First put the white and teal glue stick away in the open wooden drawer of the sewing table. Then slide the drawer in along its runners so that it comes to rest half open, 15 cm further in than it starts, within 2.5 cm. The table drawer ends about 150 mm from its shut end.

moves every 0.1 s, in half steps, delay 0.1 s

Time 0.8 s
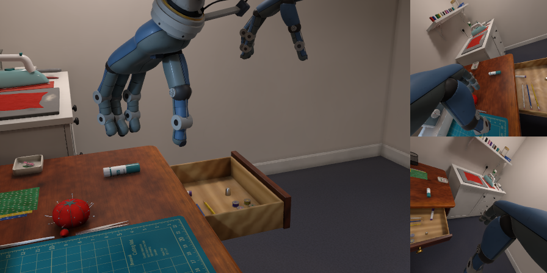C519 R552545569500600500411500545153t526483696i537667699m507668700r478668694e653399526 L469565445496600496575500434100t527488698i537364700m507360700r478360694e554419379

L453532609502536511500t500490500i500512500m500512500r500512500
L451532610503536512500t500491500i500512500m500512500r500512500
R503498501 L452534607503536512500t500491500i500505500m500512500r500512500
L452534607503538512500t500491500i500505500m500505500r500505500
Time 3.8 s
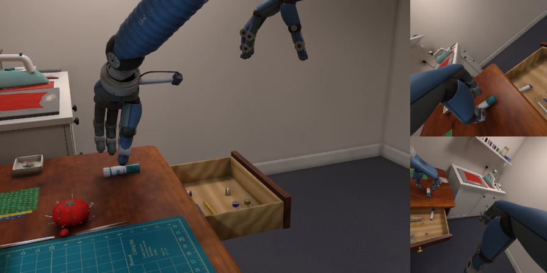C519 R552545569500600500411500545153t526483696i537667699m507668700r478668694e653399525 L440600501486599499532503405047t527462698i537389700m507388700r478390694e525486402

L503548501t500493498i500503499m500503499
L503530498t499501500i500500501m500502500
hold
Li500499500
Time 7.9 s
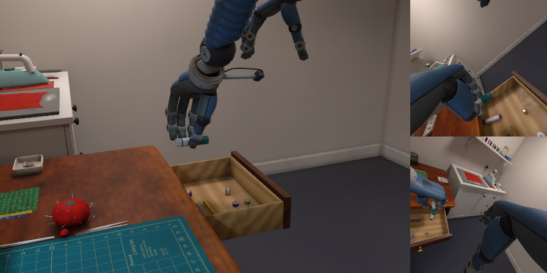C519 R552544569500600500411500545153t526483696i537667699m507668700r478668694e653399526 L492598524481598505531511406018t526446697i537402699m507402699r478406694e545452426

L569588527500502500500
L540606513
L521614504
L509610499
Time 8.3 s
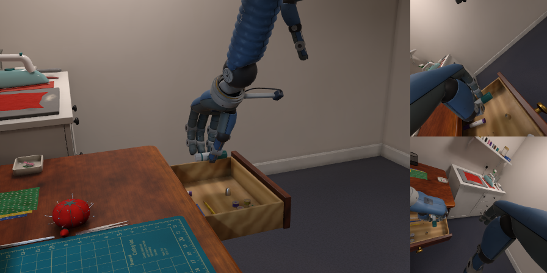C519 R552545570500600500411500545153t526483696i537667699m507668700r478668694e653399526 L501613528481598504531510405018t526446697i537402699m507402699r478406694e548459435

L503600498
L500580496
L500558496
L500542496
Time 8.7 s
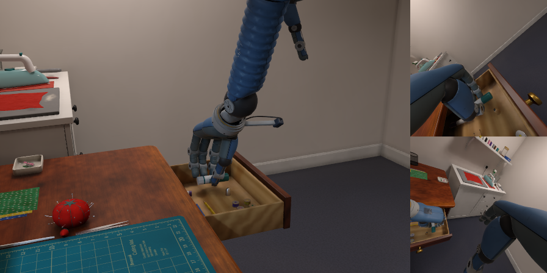C519 R552545570500600500411500545153t526483696i537667699m507668700r478668694e653399526 L502631528482598504531510405018t526446697i537402699m507402699r478406694e545477439

L501532497
L501520497
hold
Lt502485496
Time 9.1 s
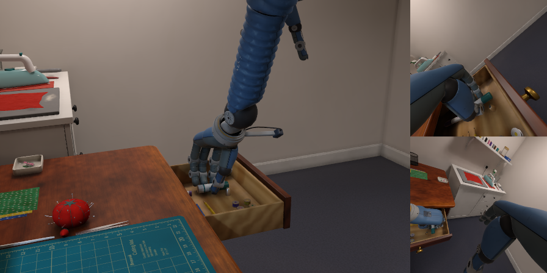C519 R552544569500600500411500545153t526483696i537667699m507668700r478668694e653399526 L502636528481598505531510405018t526446697i537402699m507402699r478406694e544481439

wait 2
L501498497t501492498i500505498m500502499
L501496497t500501500i500501500m500501500
L501494497t500502500i500499500m500499500r500498500
L501492497t500503500i500498500m500497500r500497500
L502476499t500503500i500496500m500496500r500495500
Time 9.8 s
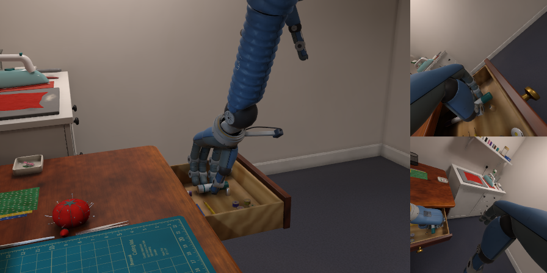C519 R552545570500600500411500545153t526483696i537667699m507668700r478668694e653399526 L502636528481598505531510405021t526448697i537401700m507401699r478405694e544480439

L502456499t500507500i500493500m500493500r500489500
L504424500t500507501i500494500m500494500r500489500
L507402500t500506501i500496500
L514388504500494500500
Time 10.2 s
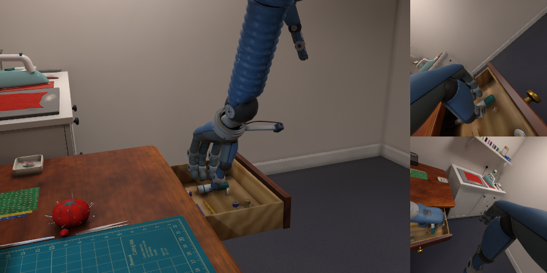C519 R552545570500600500411500545153t526483696i537667699m507668700r478668694e653399526 L502628528481598505531511405036t526455697i537394699m507393699r478393694e546471438

L528388509502486499500t501502500i500499500
L551406516502474499500e588414555
L567428523503466501500e612432580
L572458523501462502500e618460590
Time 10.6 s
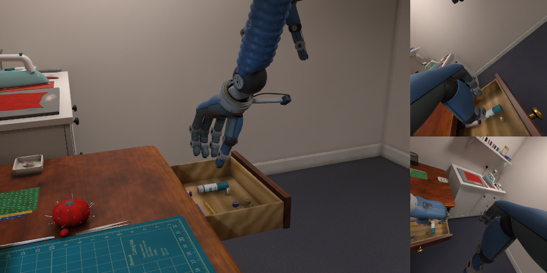C519 R552545570501600500411501545153t526483696i537667699m507668700r478668694e653399526 L507610530480598506540513409039t527457697i537393699m507393699r478391694e559454445

L565478520502464503500e607482583
L560492518502466503500e571500558
L562496519502464503500e539510535
L568498520501462502500e515520521
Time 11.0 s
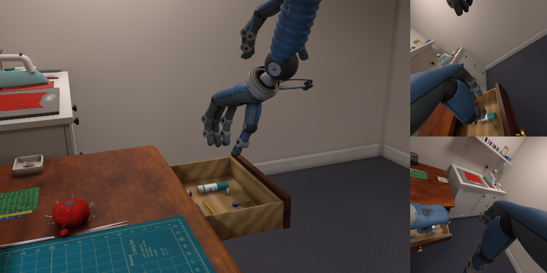C519 R553545570500600500411500545153t526483696i537667699m507668700r478668694e653399526 L518606534478597504559516421039t527457697i537393699m507393699r478391694e573451455

L575500521501460502500e504530519
L580502522503458501500e495540519
L584502525504456502500e489554520
L584500525504454502500e482568520
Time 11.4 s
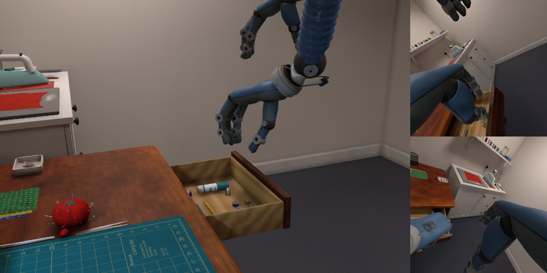C519 R552544570500600500411500545153t526483696i537667699m507668700r478668694e653399525 L530605538475597500577519439039t527457697i537393699m507393699r478391694e574455458

L584502525503454501500e475586521
L584504525503454501500e470602520
L579514523504458500500e466626520
L573524522505460501500e469644518
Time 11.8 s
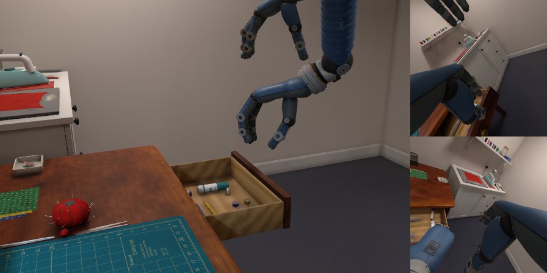C519 R552544570500600500411500545153t526483696i537667699m507668700r478668694e653399525 L545606543474596495590522463039t527457697i537393699m507393699r478391694e570470462

L561544517505464501500e475664517
L548568514504472500500e481676511
L532590507503480501500e490678503
L514606501e499658498
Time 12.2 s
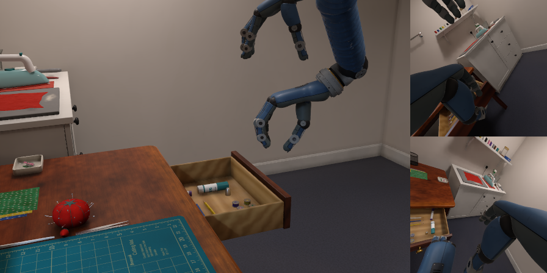C519 R552544570500600500411500545153t526483696i537667699m507668700r478668694e652399525 L555614547475596491596523483039t527457697i537393699m507393699r478391694e567497464

L500606496503496501500e501634490
L482586490e490606478
L469560486e475584466
L460532484e469564463
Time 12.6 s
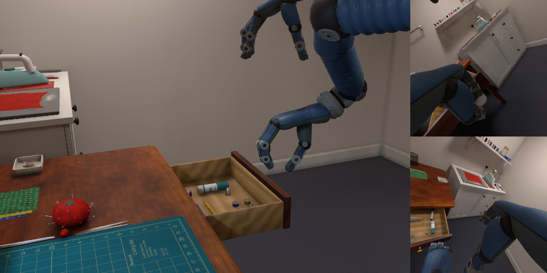C519 R552545570500600500411500545153t526483696i537667699m507668700r478668694e653399525 L554631546475596490596524487039t527458697i537393699m507393699r478391694e566517462

L459514485e465544460
L456502484e469526467
L452500482
L439498476
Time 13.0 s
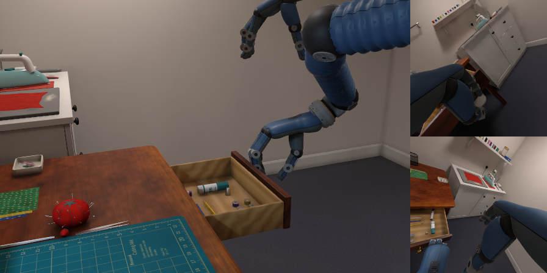C519 R552545570500600500411500545153t526483696i537667699m507668700r478668694e653399525 L548634544475596491596524486039t527458697i537393699m507393699r479395693e561522457

L420500471r499495501
L412498468r499494501
R500496496 L409498468r499493501
L411498467r498492501
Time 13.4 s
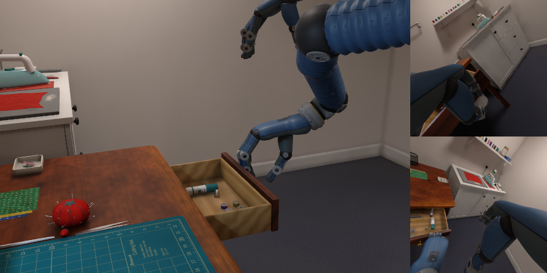C519 R552545570500600500411500545153t526483696i537667699m507668700r478668694e653399525 L536634540474596490596525486039t527458697i537393699m507393699r479395693e555520451

L411498467r498492501
L411498467r498492501
R501496497 L413496467
L420496471
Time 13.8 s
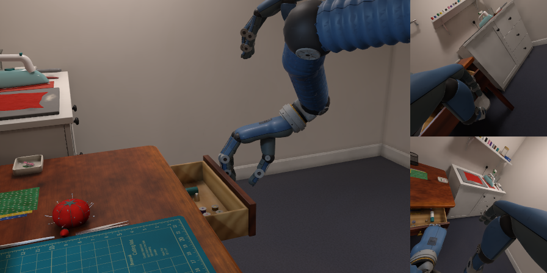C519 R553545570500600500411500545153t526483696i537667699m507668700r478668694e653399525 L522634536474596490596524486039t527458697i537393699m507393699r478392693e549518445

L435496476r499494501e474504464
L457496481e483508475
Le492508486
hold
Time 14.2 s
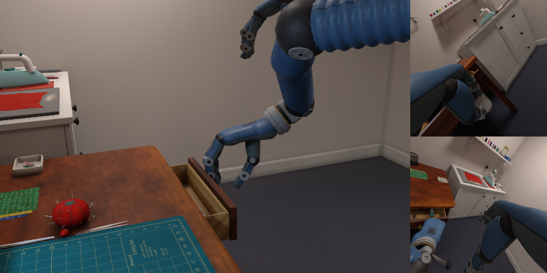C519 R552544570500600500411500545153t526483696i537667699m507668700r478668694e653399525 L513634533475596491596524486039t527458697i537393699m507393699r478391693e546518442

hold
hold
L512496500t500507500i500493500m500493500r499487501
L532494507t500516500i500485500m500485500r500485501
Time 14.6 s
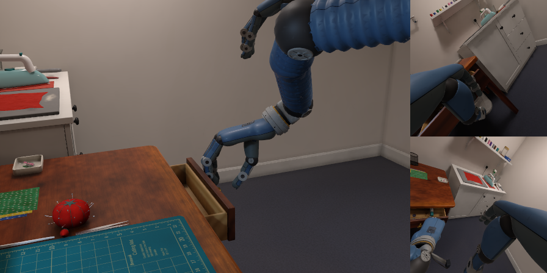C519 R552544570500600500411500545153t526483696i537667699m507668700r478668694e653399526 L512634533474596491596524486040t527458697i537392699m507392699r478391693e546518441

L559484517t500522500i500478500m500478500r500474500
L577468524t500523500i500477500m500480500r501472499
L580444525m500485500r500485499
L568426520r500497500
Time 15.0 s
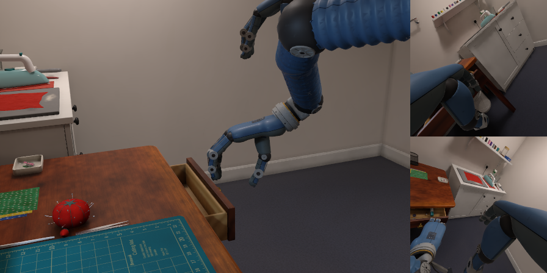C519 R552545570500600500411500545153t526483696i537667699m507668700r478668694e653399526 L524630536474596492596524487095t526486698i537364700m507365699r478357694e549515446

L547428512i500499500r500504500
R500498496 L530442508
L518464503
hold
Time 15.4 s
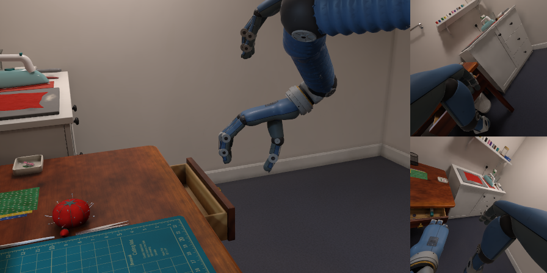C519 R552545569500600500411500545153t526483696i537667699m507668700r478668694e653399526 L530619538474596492596524487100t526488698i537362700m507362699r478361694e549509447

R501496497
hold
hold
hold
hold
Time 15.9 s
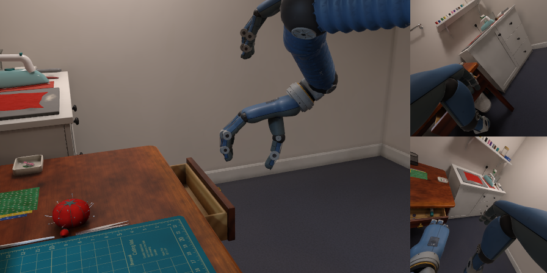C519 R552545570500600500411500545153t526483696i537667699m507668700r478668694e653399526 L531619538475596491596524487100t526488698i537362700m507362699r478361694e549508448

hold
hold
hold
hold
L500496496
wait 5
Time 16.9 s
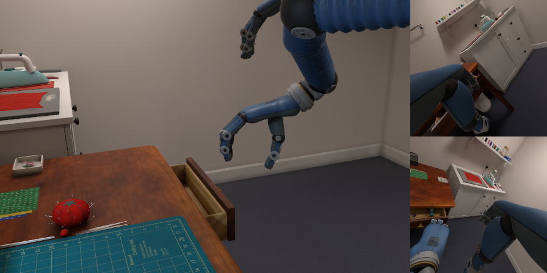C519 R552545570500600500411500545153t526483696i537667699m507668700r478668694e653399526 L530619538475596491596524487100t526488698i537362700m507362699r478361694e549508447

hold
hold
hold
hold
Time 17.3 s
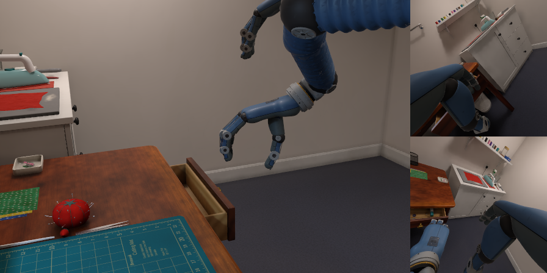C519 R552545570500600500411500545153t526483696i537667699m507668700r478668694e653399526 L530619538475596491596524487100t526488698i537362700m507362699r478361694e549508448

done
